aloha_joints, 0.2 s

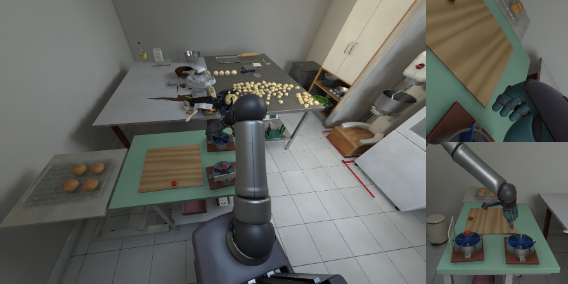R joints 16 52 -5 76 -126 -58 40, 643 -71 135, 29 -3 -96, 12 99 0, 50, tips 15 15 124, 21 79 125, 4 79 125, -13 80 122, -27 81 110. Torso joints 751. Base. Camera 19 130 810, 64 -19 -74, -29 -96 0
[0.276, 0.914, -0.086, 1.325, -2.199, -1.019, 0.698, 0.52, 0.015, 0.015, 0.124, 0.021, 0.079, 0.125, 0.004, 0.079, 0.125, -0.013, 0.080, 0.122, -0.027, 0.081, 0.110, 0.751, 0.000, 0.000, 0.000]

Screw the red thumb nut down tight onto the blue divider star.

[0.214, 0.893, -0.059, 1.376, -2.289, -1.090, 0.656, 0.52, 0.015, 0.014, 0.124, 0.021, 0.079, 0.125, 0.004, 0.079, 0.125, -0.013, 0.080, 0.122, -0.027, 0.081, 0.110, 0.751, 0.000, 0.000, 0.000]
